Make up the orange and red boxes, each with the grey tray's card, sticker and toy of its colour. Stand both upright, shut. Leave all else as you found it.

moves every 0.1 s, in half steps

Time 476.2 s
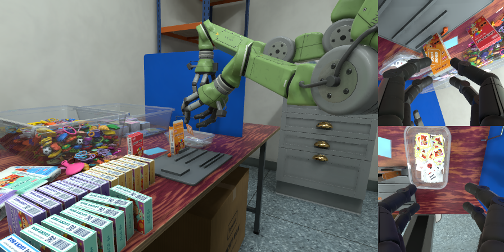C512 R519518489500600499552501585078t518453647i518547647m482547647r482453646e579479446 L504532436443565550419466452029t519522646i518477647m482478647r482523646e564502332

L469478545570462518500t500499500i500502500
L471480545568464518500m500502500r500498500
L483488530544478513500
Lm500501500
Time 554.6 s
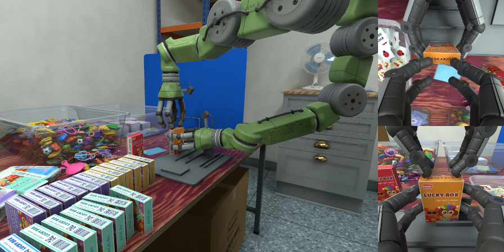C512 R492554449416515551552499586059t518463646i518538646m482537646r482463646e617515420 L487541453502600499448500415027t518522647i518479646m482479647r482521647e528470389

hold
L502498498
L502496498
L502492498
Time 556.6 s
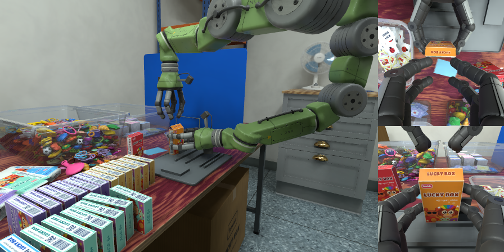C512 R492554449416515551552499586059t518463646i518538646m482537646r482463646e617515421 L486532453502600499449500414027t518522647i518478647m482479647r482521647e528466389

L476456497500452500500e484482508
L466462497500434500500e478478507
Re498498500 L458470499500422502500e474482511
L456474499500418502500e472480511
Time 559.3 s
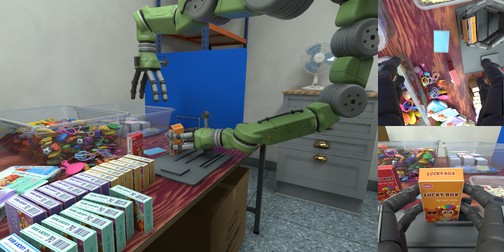C512 R492554449416515551552499586059t518463646i518538646m482537646r482463646e617515421 L466517453500600500569500428126t518574646i518426647m482426647r482573647e516456394

L502502498t500487500i500506500m500506500r500494500
L504506498i500511500m500511500r500489500
L504508498t500489500i500512500m500511500r500488500
L502506498t500494500i500511500m500510500r500489500
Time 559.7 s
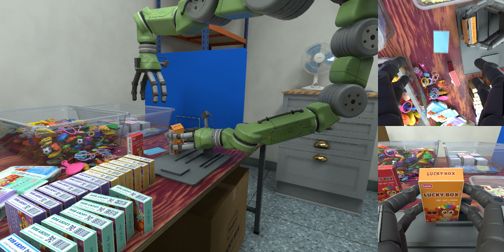C512 R492554449416515551552499586059t518463646i518538646m482537646r482463646e617515421 L466518453500600500569500428109t518561647i518437647m482436647r482563647e516456393

L502504498t500495500i500511500m500510500r500489500
Lt500495500i500511500m500510500r500488500
Lt500495500i500511500m500510500r500488500
Lt500494500i500511498m500510500r500488497
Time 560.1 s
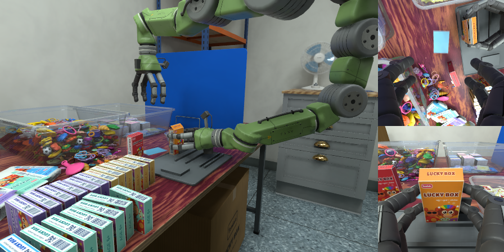C512 R492554449416515551552499586059t518463646i518538646m482537646r482463646e617515421 L466519453500600500569500428090t518555647i518449647m482448647r482549647e516457393

Lt500493500i500511494m500511497r500489492
Lt500492500i500507496m500511493r500494496
Lt500492498i500505494m500505496r500497495
Lt500491494m500503494
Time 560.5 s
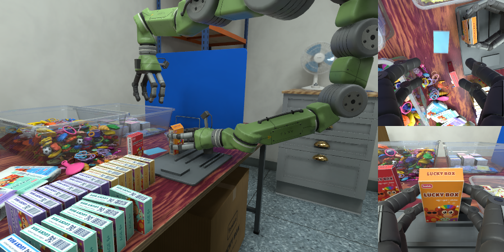C512 R492554449416515551552499586059t518463646i518538646m482537646r482463646e617515421 L466519453500600500569500428069t518546647i518460642m482461642r482539641e516457393

L502498496t500495496i500501500m500501500r500499500
Lt500492501i500514496m500515494r500486496
Lt500500499i500500499m500501498r500500499
L502498498t500495498i500504499m500504499r500496499
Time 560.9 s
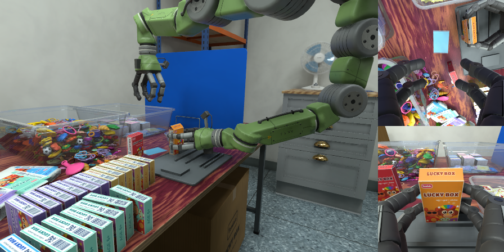C512 R492554449416515551552499586059t518463646i518538646m482537646r482463646e617515421 L466519453500600500569500428053t518538644i518469638m482469638r482531638e516457393

Lt500487494i500512496m500512497r500488496
L502502498t500499498i500499500m500499500r500501500
R502498498 L502508498t500504498i500493501m500493501r500507501
Re504516500 L502516498t500508499i500488502m500488501e498520500
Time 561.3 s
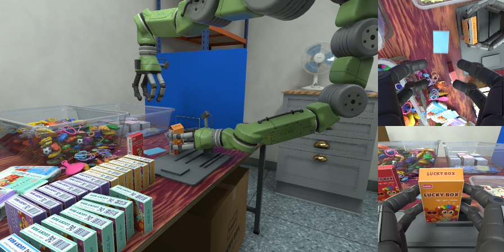C512 R493554449416515551552499586059t518463646i518538646m482537646r482463646e617515421 L466520453500600500569500428049t518534640i518469638m482469638r482531638e516457393

Re508528500 L502524498e498530500
R500496500e508534500 L502530498m500497500e498534500
Re508532500 L500530500502500500500e498532500
Re508536500 L500536498e498536500
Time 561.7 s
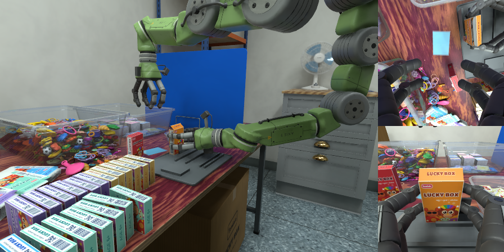C512 R493554449416515551552499586059t518463646i518538646m482537646r482463646e619521421 L466526453500600500569500428059t518538639i518462639m482462639r482537639e516464393

Re506538500 L502540496e498540500
Re506538500 L502540498e498540502
Re504536500 L502538498500500500500e498538502
Re502534500 L502536498e498538502
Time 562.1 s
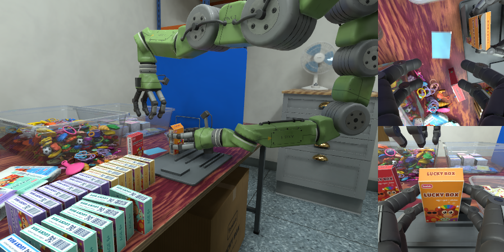C512 R492553449416515551552499586059t518463646i518538646m482537646r482463646e621529421 L466535453500600500569500428060t518538639i518462639m482462639r482537639e516473393

R502500498e502532500 L502534498e498536502
Re502530500 L502532498e498532502
Re500528500 L502526498e498528502
Re498522500 L502520498e498522502
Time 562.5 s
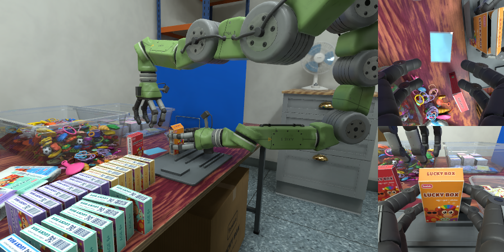C512 R493554449416515551552499586059t518463646i518538646m482537646r482463646e622536421 L466542453500600500569500428060t518538639i518462639m482462639r482537639e516480393

Re498516500 L502512498e498514502
hold
hold
hold
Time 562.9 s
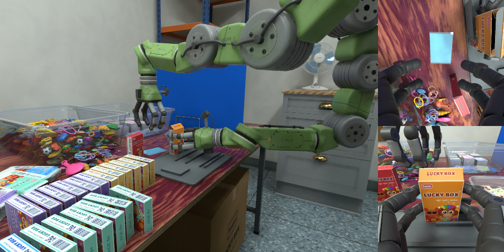C512 R493553449416515551552499586059t518463646i518538646m482537646r482463646e622538421 L466543453500600500569500428060t518538639i518462639m482462639r482537639e516482393

hold
hold
L500506498
L500516500
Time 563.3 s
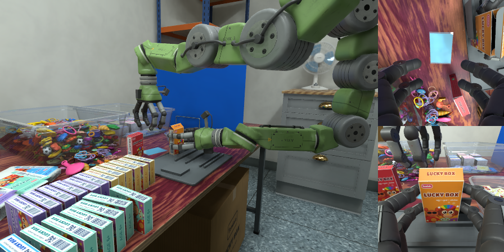C512 R493553449416515551552499586059t518463646i518538646m482537646r482463646e622538421 L466544453500600500569500428060t518538639i518462639m482462639r482537639e516482393

L500526500
L500532500
L500540498
L500542498
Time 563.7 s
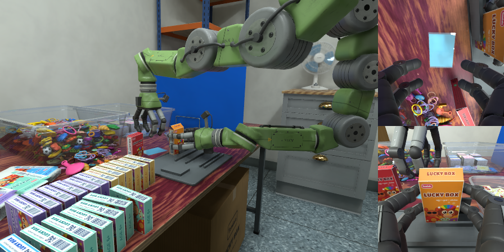C512 R493554449416515551552499586059t518463646i518538646m482537646r482463646e622538421 L466551453500600500569500428060t518538639i518462639m482462639r482537639e515485394

L500544498
L500540500
L502538498
L502530498
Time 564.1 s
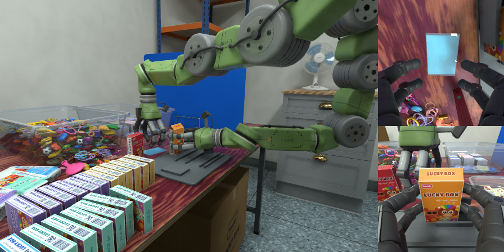C512 R493554449416515551552499586059t518463646i518538646m482537646r482463646e622538421 L466560453500600500569500428060t518538639i518462639m482462639r482537639e515487394

L502526498
L502520498
L500514498
L500508498
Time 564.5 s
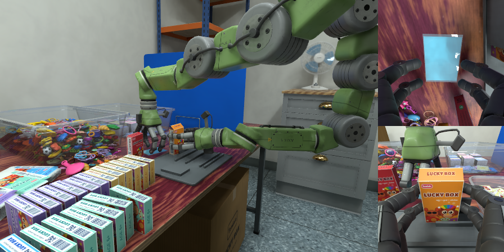C512 R493554449416515551552499586059t518463646i518538646m482537646r482463646e622538421 L466565453500600500569500428060t518538639i518462639m482462639r482537639e514488395

L502504498
hold
hold
hold
L502498496t500498499i500502500m500503500r500498500
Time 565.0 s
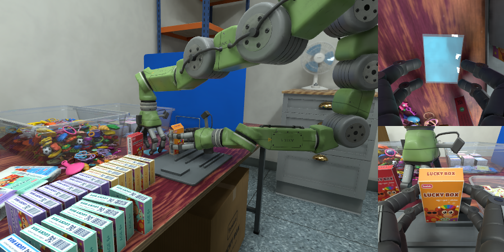C512 R493554449416515551552499586059t518463646i518538646m482537646r482463646e622538421 L466566453500600500569500428060t518538639i518462639m482462639r482537639e514488395

L502500494t500493497i500510498m500510498r500490498
Lt500497499i500504500m500504500r500497500
Lt500493498i500511498m500511498r500489498
L502498498t500489497i500517495m500517495r500484495
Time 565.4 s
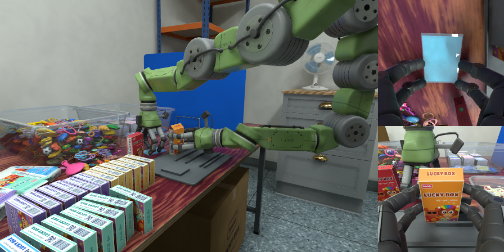C512 R493554449416515551552499586059t518463646i518538646m482537646r482463646e622538421 L466566453500600500569500428048t518533637i518468638m482468638r482531638e515489394

Lt500487495i500519493m500520493r500481493
Lt500508500i500490499m500490499r500510499
Li500483502
hold
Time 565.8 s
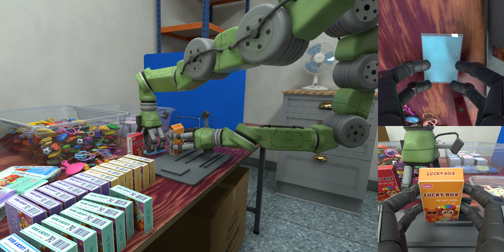C512 R493554449416515551552499586059t518463646i518538646m482537646r482463646e622538421 L466566453500600500569500428044t518532635i518472635m482472635r482528635e515489394

Lt500504501
hold
hold
Lt500499499
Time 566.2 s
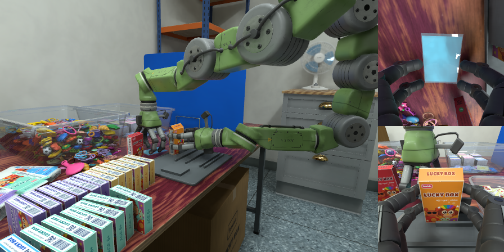C512 R493554449416515551552499586059t518463646i518538646m482537646r482463646e622538421 L466566453500600500569500428055t518536636i518465636m482464636r482535636e515489394

Lt500500499
hold
Lt500501500
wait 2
L502500498
L502504498
L502504498500500502500
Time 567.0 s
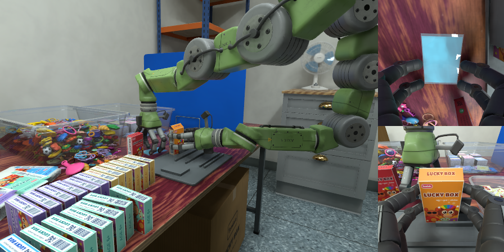C512 R493554449416515551552499586059t518463646i518538646m482537646r482463646e622538421 L466567453500600500569500428056t518536635i518464636m482464636r482536636e515489394

L502502498
L502502498
hold
hold
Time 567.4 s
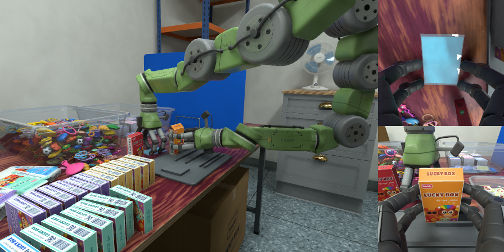C512 R493554449416515551552499586059t518463646i518538646m482537646r482463646e622538421 L466567453499600500569501428056t518536635i518464636m482464636r482536636e515490394

Lt500500501
hold
L502502496502500500500i500499500
L502502496504500498500
hold
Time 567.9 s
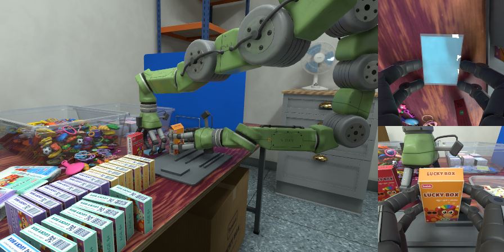C512 R493554449416515551552499586059t518463646i518538646m482537646r482463646e622538421 L466567453500600502569501428055t518535636i518464636m482464636r482535635e515490394

hold
L500504498t500498497i500504495m500504495r500496495
Lt500495495i500505495m500505495r500495495
Li500505496m500505496
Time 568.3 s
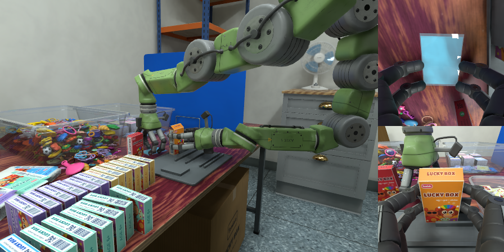C512 R493554449416515551552499586059t518463646i518538646m482537646r482463646e622538421 L466568453500600502569501428048t518532632i518468632m482469631r482531631e515490394

hold
hold
Lt500501501i500500499m500502499r500499500
Lt500500502i500504498m500505498r500495499
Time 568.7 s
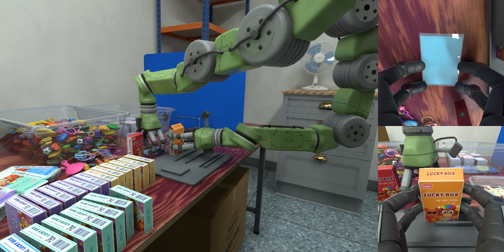C512 R493554449416515551552499586059t518463646i518538646m482537646r482463646e622538421 L466568453500600502569501428046t518531631i518469631m482471630r482530630e515490393

L502498498t500499500i500501500m500499500r500499500
Lt500499499i500503500m500502500r500498500
L502500498i500499501m500497501r500502501
hold
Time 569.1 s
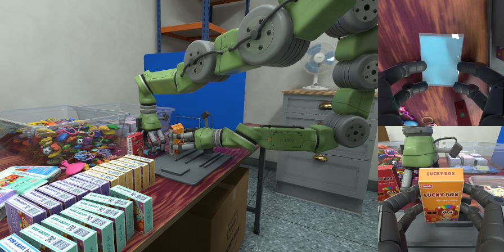C512 R493554449416515551552499586059t518463646i518538646m482537646r482463646e622538421 L466568453500600502569501428043t518530631i518471630m482471630r482529631e515491393

hold
Lm500499500r500501500
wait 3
L502494498498500500500t500503501i500496502m500497502r500504502
L500490500t500504504i500494505m500494505r500506505
L500490500498502500500m500495505
